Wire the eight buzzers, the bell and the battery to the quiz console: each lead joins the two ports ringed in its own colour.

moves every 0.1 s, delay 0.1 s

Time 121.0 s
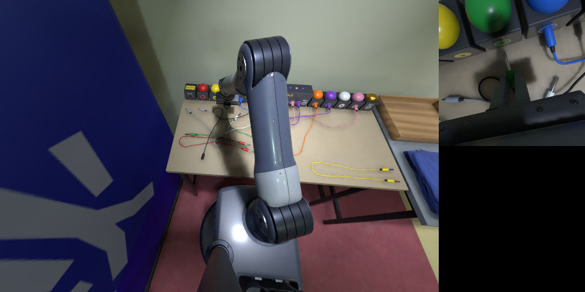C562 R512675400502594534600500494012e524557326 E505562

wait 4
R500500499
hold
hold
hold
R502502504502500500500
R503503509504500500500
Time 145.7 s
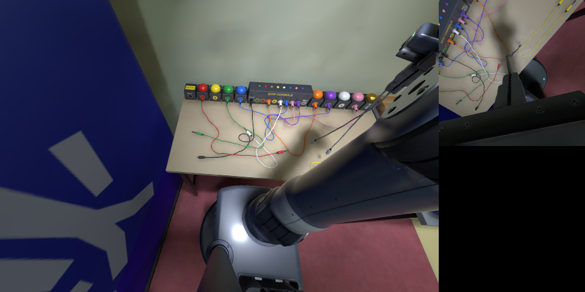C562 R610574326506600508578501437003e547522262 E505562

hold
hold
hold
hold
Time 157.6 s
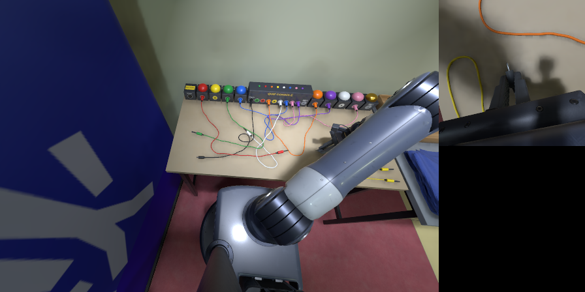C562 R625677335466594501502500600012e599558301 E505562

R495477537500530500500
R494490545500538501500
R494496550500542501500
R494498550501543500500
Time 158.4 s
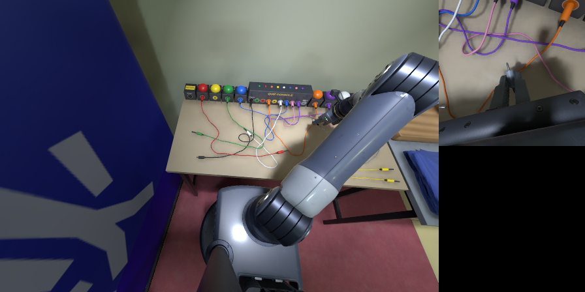C562 R620668374486594530591501541012e587556311 E505562

R496510548501535500500
R499517541500525500500
R501516528500515500500
R501512515501507500500
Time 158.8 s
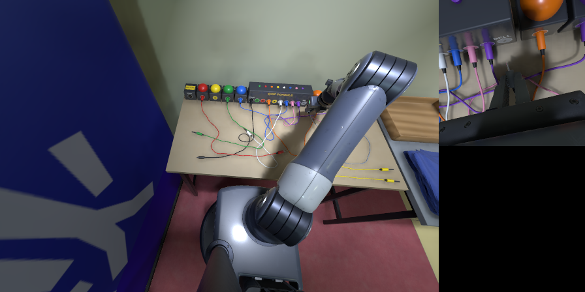C562 R619672392500594534600500499012e583562319 E505562

R500506505
hold
hold
R500500499
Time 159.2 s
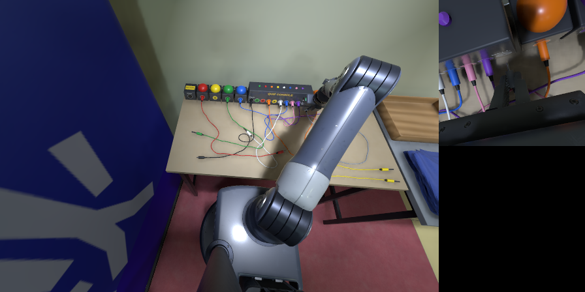C562 R620675396502594534600500493012e583566322 E505562

hold
hold
hold
R501501499
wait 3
R499501503499501500500
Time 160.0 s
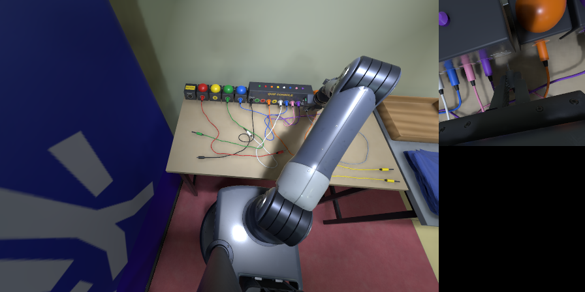C562 R620675396502594534600500493012e583566322 E505562

R498502507498501500500
R498502509
R499501510
R500500512
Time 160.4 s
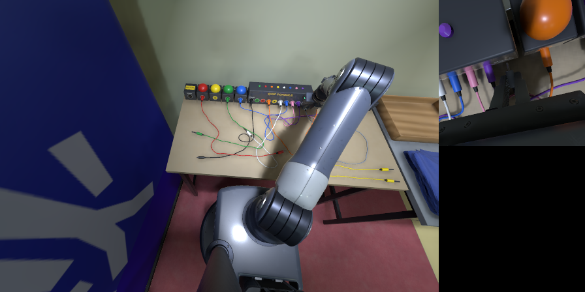C562 R619675400502595533600500492012e583568324 E505562

R501500514
R501499515502500500500
R501499514503500500500
R501499512
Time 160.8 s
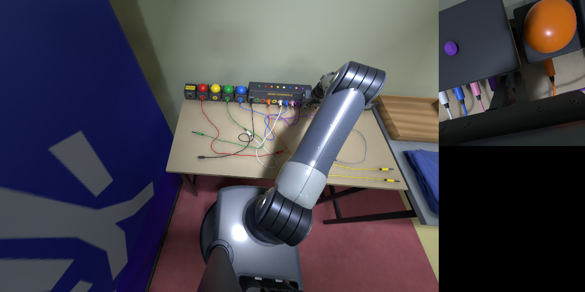C562 R620675404502595531600501493012e583572326 E505562

R500499510
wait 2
R500499504502500499500
R500499500500500499510
R499499499500500500509
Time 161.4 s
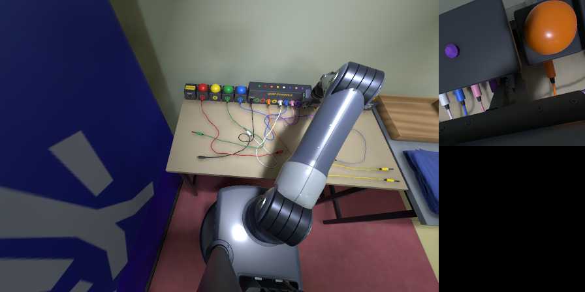C562 R620675404502595532600501493012e583572327 E505562

hold
hold
hold
hold
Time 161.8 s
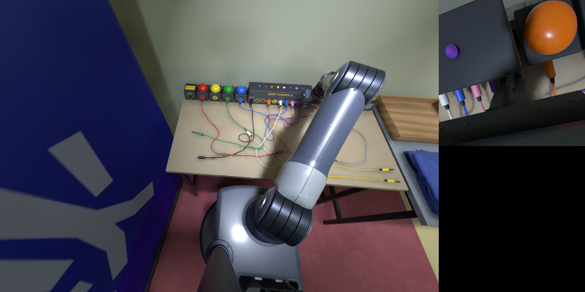C562 R620675403502595531600500492012e582572326 E505562

hold
hold
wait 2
R500494496
R498486493500499500500
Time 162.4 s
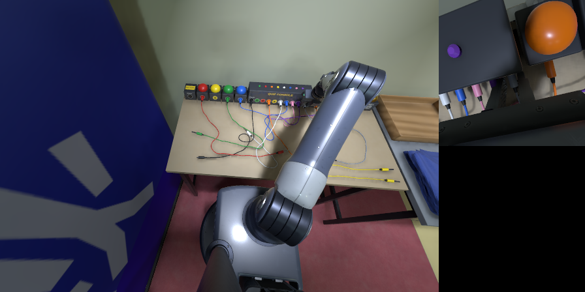C562 R619675404502595531600501493021e583572326 E505562

R491478488500496500500
R482474484500493500500
R468481484500489500500
R456492485500487500503
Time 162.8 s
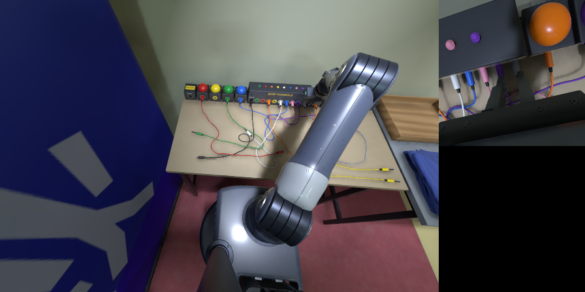C562 R616667399500595532600501498021e580563321 E505562

R449497485500485500500
R449497484500485500500
R448497484501485500500
R447498484501485500500
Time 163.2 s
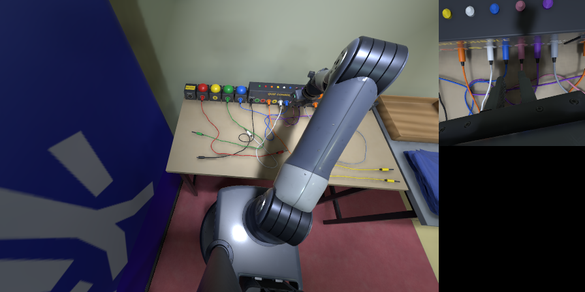C562 R595664393494595531598500519024e571553318 E505562

R445498484500484501500
R445498484500484501500
R444499484500484500500
R442500482500484500500
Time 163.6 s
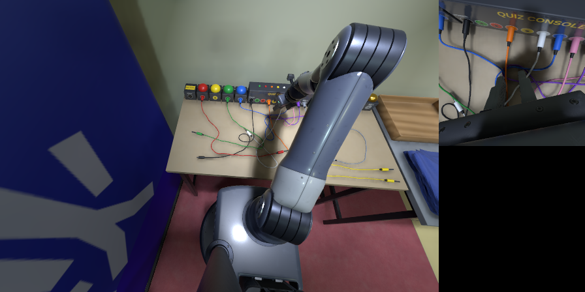C562 R572662386486595530591500541024e561546314 E505562

R442501482500484501500
R442502482500484501500
R440504482500484501500
R441504483500485501500
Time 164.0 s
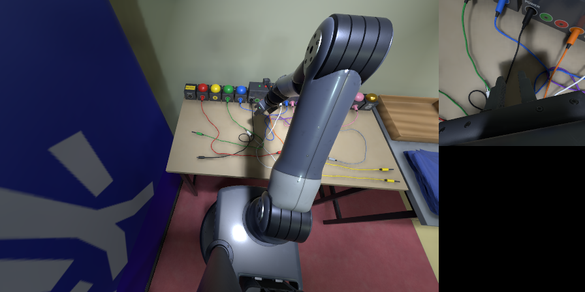C562 R546663378480595525578500562024e550541312 E505562

R441505483500485501500
R440507482500484501500
R440508482500485501500
R441508482500485501500
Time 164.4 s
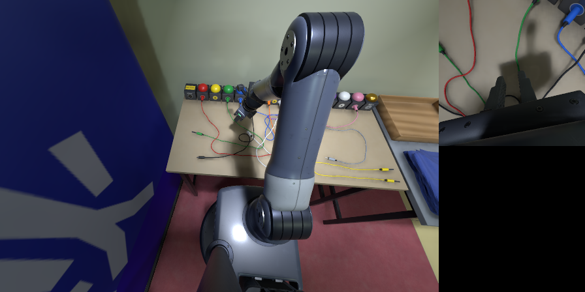C562 R521665371474594520562500579024e538540311 E505562

R442508482501485501500
R443508483500486501500
R446508483500487501500
R451507485500488501500
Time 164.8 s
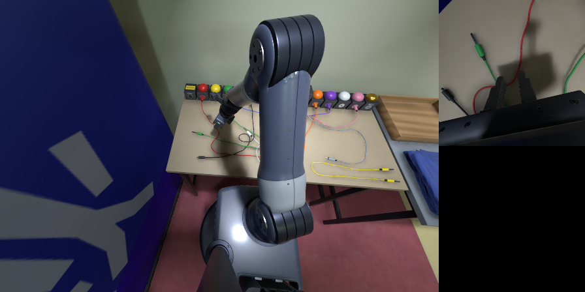C562 R492668362469594513541500591024e522543311 E505562

R463505488500491501500
R476503493500494501500
R489502496500497500500
hold
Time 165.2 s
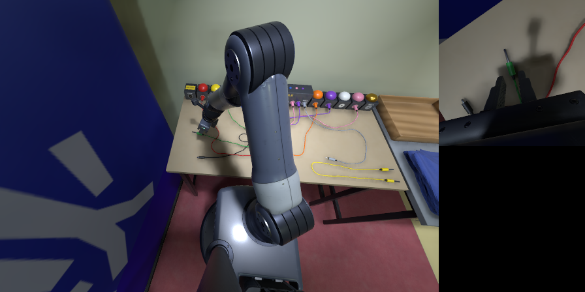C562 R479670358467594510530500595024e516545311 E505562

hold
R501500500500500501500
hold
hold
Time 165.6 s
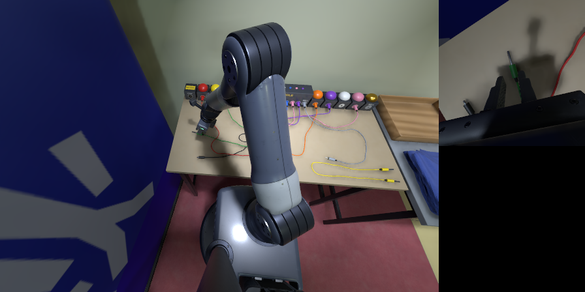C562 R478670358467594509529501596024e516545311 E505562

hold
hold
R502501499
hold
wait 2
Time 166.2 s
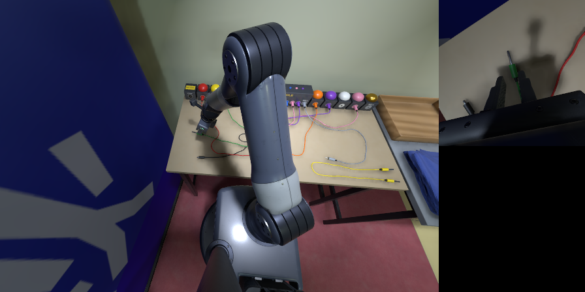C562 R478670358467594509529501596024e516545311 E505562

R498510501
R495520503
R495524503500499500500
R498522501
R500516500
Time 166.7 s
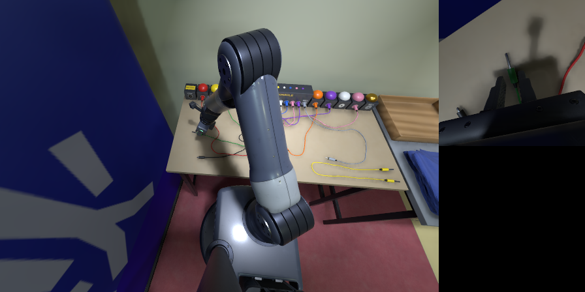C562 R476677359467594509528501596024e513550315 E505562

R500509500
hold
R501503499500500500476
hold
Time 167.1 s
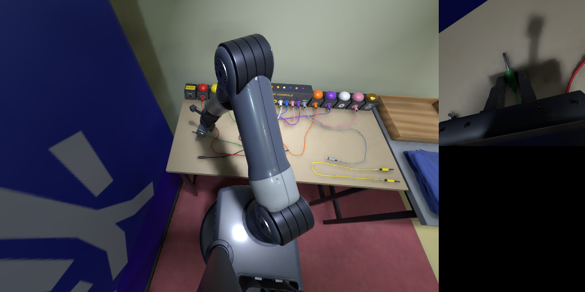C562 R476681359467594509528500596024e512552318 E505562

hold
hold
hold
hold
R501495497499501500500
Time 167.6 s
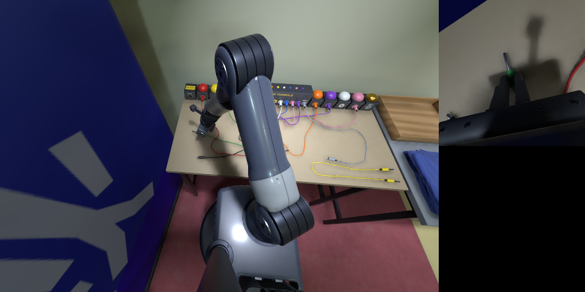C562 R476681360467594510528500596012e512552317 E505562

R504487498499502500500
R511475503500505500500
R521468507500509500500
R535475512500516500500
